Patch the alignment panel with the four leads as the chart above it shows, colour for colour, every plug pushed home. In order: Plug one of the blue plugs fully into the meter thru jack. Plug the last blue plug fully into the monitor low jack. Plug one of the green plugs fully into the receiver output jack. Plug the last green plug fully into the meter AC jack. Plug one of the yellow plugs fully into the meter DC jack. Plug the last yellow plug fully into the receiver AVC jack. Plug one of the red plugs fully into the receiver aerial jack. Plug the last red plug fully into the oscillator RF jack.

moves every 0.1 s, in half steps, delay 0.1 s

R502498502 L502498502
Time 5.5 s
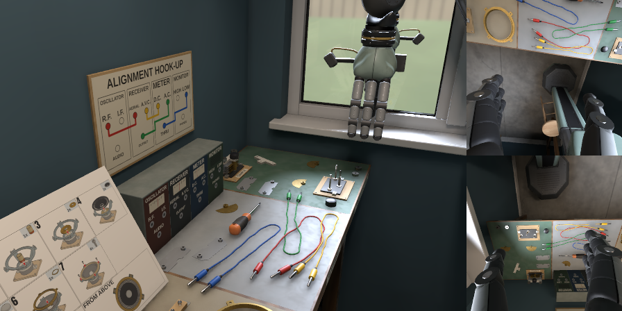C522 R605559535500600500464500407126t500425645i523574647m500574647r477574647e668485579 L575561454500600500536500593126t500576645i523426647m500426647r477426647e620489393

B501502500
B505508500
R502500498 B510516500
B516525500
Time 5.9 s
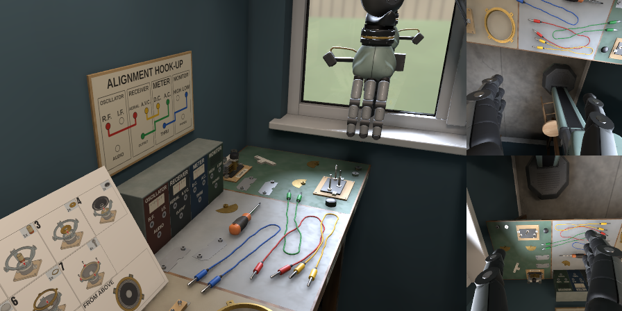C522 R604558534500600500464500407126t500425645i523574647m500574647r477574647e667485578 L574560453500600500536500593126t500576645i523426647m500426647r477426647e619489392

B520533500
B525540500
B528546500
B531550500
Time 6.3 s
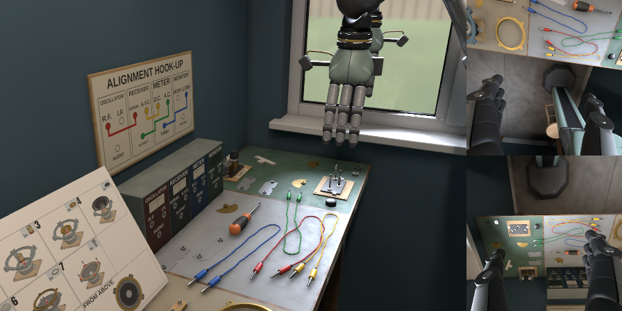C522 R586559521500600500464500407126t500425645i523574647m500574647r477574647e649485565 L556561440500600500536500593126t500576645i523426647m500426647r477426647e601489379

B533553500
B535556500
B535558500
R504498501 L504498499 B537560500
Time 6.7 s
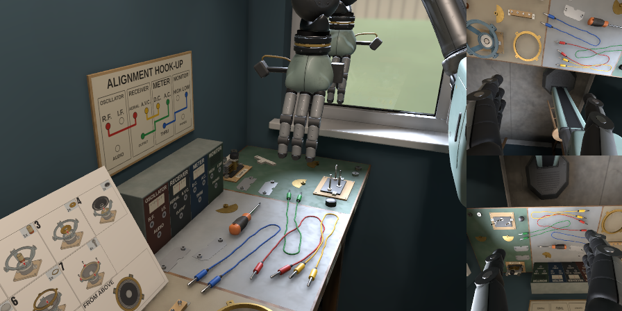C522 R567559506500600500464500407126t500425645i523574647m500574647r477574647e633485553 L537561425500600500536500593126t500576645i523426647m500426647r477426647e585489367

B536558500
B535556500
B533554500
B530548500
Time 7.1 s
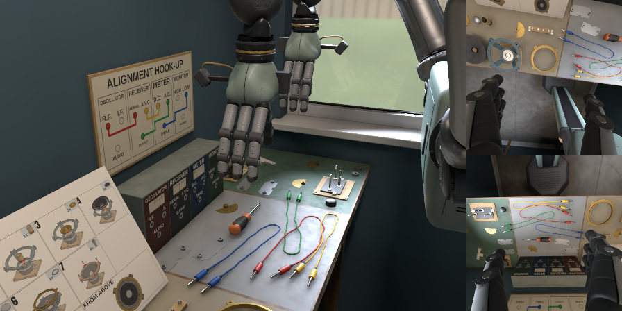C522 R540559486500600500464500407126t500425645i523574647m500574647r477574647e604485530 L510561405501600501536499593126t500576645i523426647m500426647r477426647e555489344

B526543500
B523537500
B519531500
B514522500
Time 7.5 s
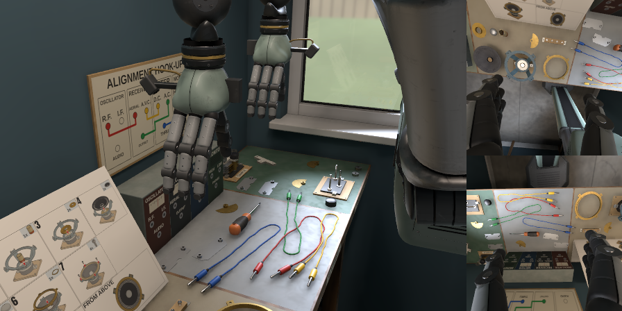C522 R524558474500600500464500407126t500425645i523574647m500574647r477574647e589485519 L495561393501600501536499593126t500576645i523426647m500426647r477426647e540489332

B509515500
B504507500
hold
hold
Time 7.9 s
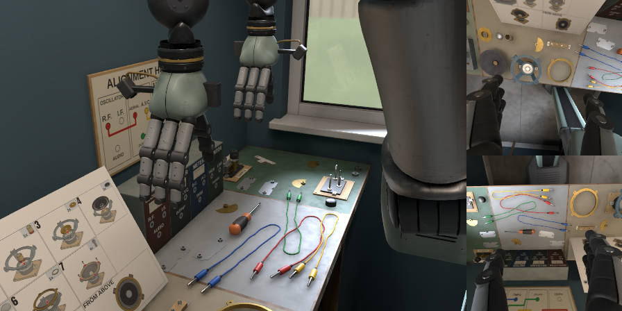C522 R521559471500600500464500407126t500425645i523574647m500574647r477574647e585485516 L491561390501600501536499593126t500576645i523426647m500426647r477426647e536489329

hold
hold
hold
R500496500 L500498500
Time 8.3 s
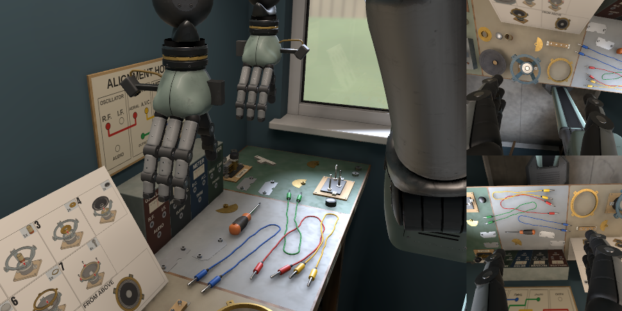C522 R521559471500600500464500407126t500425645i523574647m500574647r477574647e584485516 L491561391500600500536499593126t500576645i523426647m500426647r477426647e536489329

R504486501e500488500 L504486501e498488502
R506472501e498474500 L506470501e498472502
R506460501e498462500 L506456501e498460502
R504450501e499456496 L504448501e501454506
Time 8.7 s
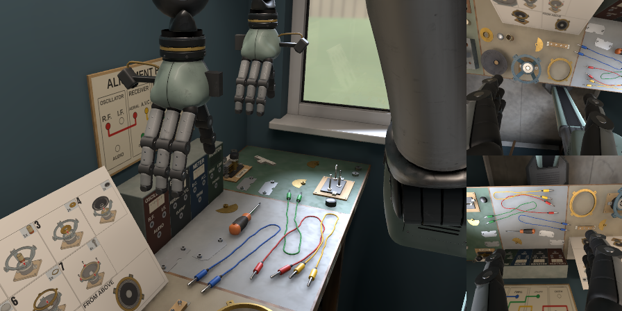C522 R521554471500600500464500407126t500425645i523574647m500574647r477574647e585482516 L491557390500600500536499593126t500576645i523426647m500426647r477426647e536486329

R502446502e501454494 L502446502e503452508
R502454502e499458496 L502454500e499456504
R502460500e496460499 L502460500e496460503
R504458499e496460499 L502458502e496460503
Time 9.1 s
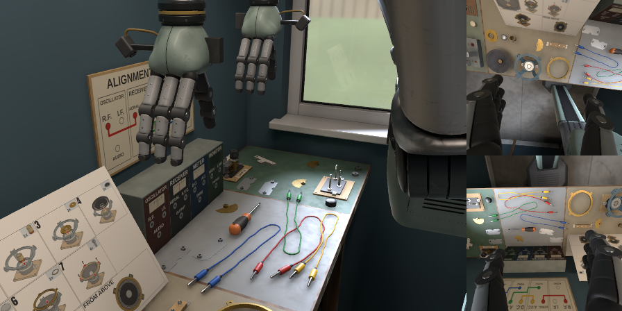C522 R521543471500600500464500407126t500425645i523574647m500574647r477574647e585470515 L491545391500600500536499593126t500576645i523426647m500426647r477426647e537474330

R504460501e498460500 L502458502e496460503
R504458501e498460500 L504458501e498458502
R504458501e498460498 L504458499e498458502
R504462501e496462501 L504462499e496462501
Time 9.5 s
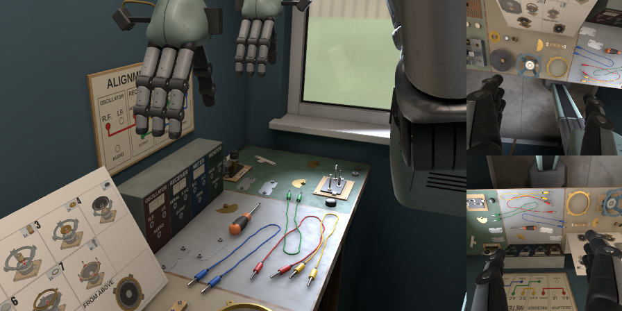C522 R521535471500600500464500407126t500425645i523574647m500574647r477574647e585463515 L491537391500600500536499593126t500576645i523426647m500426647r477426647e537467330

R502474500e493466505 L502472502e489466498
R502488500 L502488502
hold
hold
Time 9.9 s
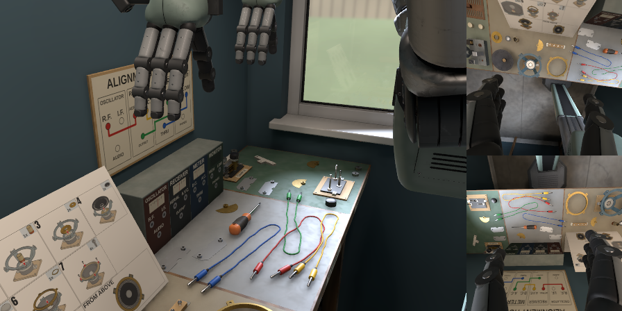C522 R521531471500600500464500407126t500425645i523574647m500574647r477574647e584457516 L491533391500600500536499593126t500576645i523426647m500426647r477426647e536461329

hold
hold
E498500
E482500
E453500
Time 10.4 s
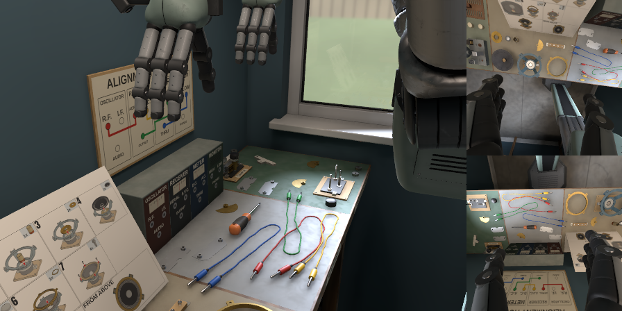C522 R521530471500600500464500407126t500425645i523574647m500574647r477574647e585457516 L491533391500600500536499593126t500576645i523426647m500426647r477426647e536461329

E419500
E394500
E385500
E394500
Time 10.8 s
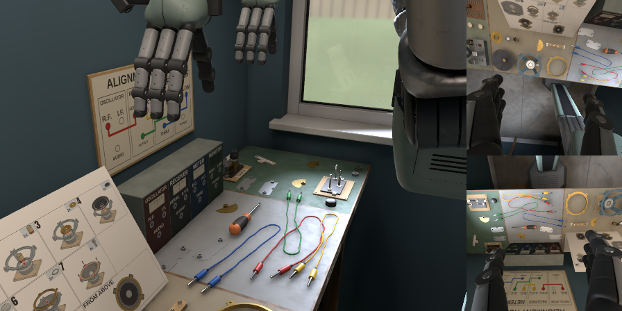C522 R521530471500600500464500407126t500425645i523574647m500574647r477574647e585457516 L491533391500600500536499593126t500576645i523426647m500426647r477426647e536461329

E422500
hold
hold
hold
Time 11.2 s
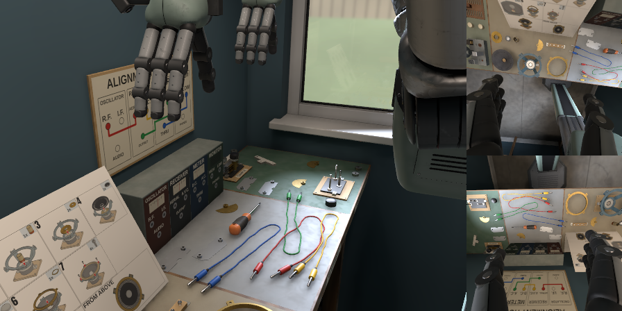C522 R521530471500600500464500407126t500425645i523574647m500574647r477574647e585457516 L491533391500600500536499593126t500576645i523426647m500426647r477426647e536461329

hold
hold
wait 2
R500512500500498500500t500503500i500497500m500497500r500497500
R497528497500494500500t500506500i500494500m500494500r500494500
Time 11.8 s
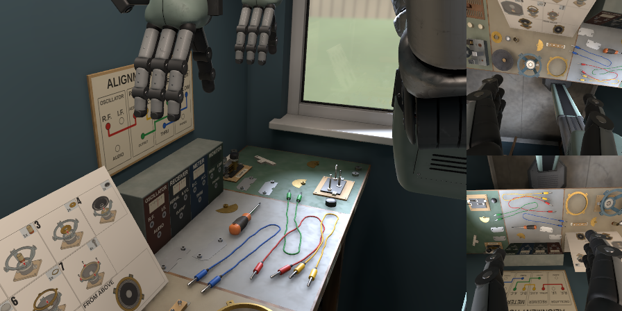C522 R521530471500600500464500407126t500425645i523574647m500574647r477574647e585457516 L491533391500600500536499593126t500576645i523426647m500426647r477426647e536461329

R495544496500490500500t500509500i500491500m500491500r500491500
R493554496500486500500t500510500i500490500m500490500r500490500
R491564495499482502500t500510500i500490500m500490500r500490500
R490568494499480502500t500508499i500489499m500489499r500489499
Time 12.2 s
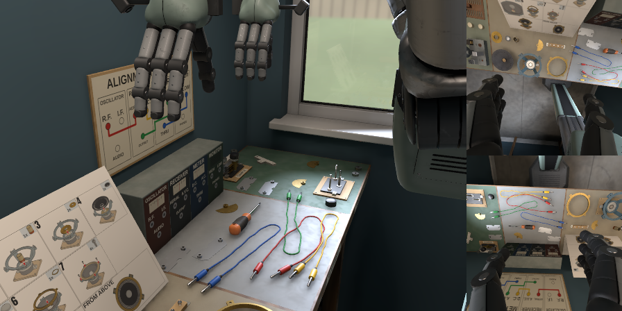C522 R519541470500600500473500404110t500435646i523562647m500562647r477562647e578461519 L491533391500600500536499593126t500576645i523426647m500426647r477426647e536461329

R490570494500478500500t500506499i500489499m500489499r500489499e465520504
R490570494500478500500t500506500i500489500m500489500r500489500
R490570494499476502500t500507500i500490500m500490500r500490500
R490570494499474502500t500508499i500489500m500489500r500489500
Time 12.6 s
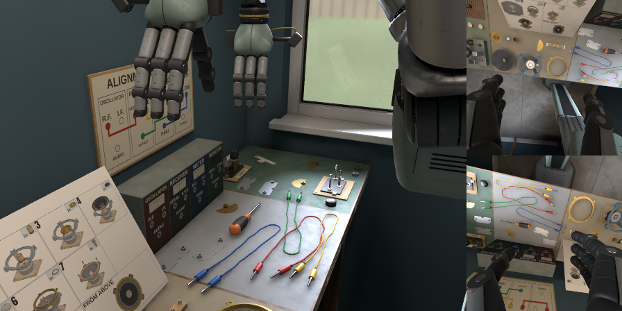C522 R516557469500600500489500401089t500443645i523549646m500549646r477549646e570466520 L491533391500600500536499593126t500576645i523426647m500426647r477426647e536461329

R490570494500474500500t500509500i500489500m500489500r500489500
R490568494502474501500t500509500i500488500m500488500r500488500e461524490
R490568494500474503500t500510500i500488500m500488500r500488500e464524490
R490568494499474502500t500510500i500488500m500488500r500488500e463528491
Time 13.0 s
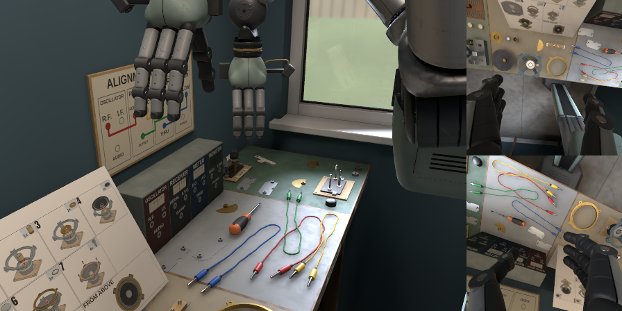C522 R513570467500600500507500400070t500451645i523538646m500538646r477538646e563471519 L491533391500600500536499593126t500576645i523426647m500426647r477426647e536461329

R490568494500472500500t500510500i500488500m500488500r500488500e460532489
R488568495500472500500t500510500i500494500m500494500r500494500e461534487
R488570495499472502500t500511500i500495500m500495500r500495500e462534486
R487568494499472502500t500512500i500496500m500496500r500496500
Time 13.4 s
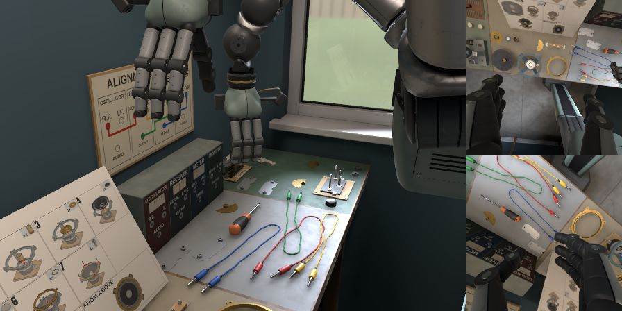C522 R510586466501600500527500404046t500461645i523525647m500525647r477525647e555477516 L491533391500600500536499593126t500576645i523426647m500426647r477426647e536461329

R488568492499472502500t500512500i500497500m500497500r500497500
R490568494500472500500t500504499i500497500m500497500r500497500
R490568494500472500500t500512496i500493498m500493498r500493498
R487570494499474502500t500503500i500500501m500500501r500500501
